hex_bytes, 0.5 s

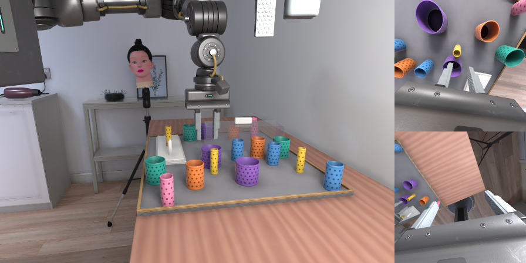R 72 -40 235, 0 100 0, -6 0 -100, 110. L 24 184 626, 0 100 0, -99 0 -15, 35. Camera 1094, 0 27 96, 100 1 0

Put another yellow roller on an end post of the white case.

80080280080080080100091577988B800800801AF7
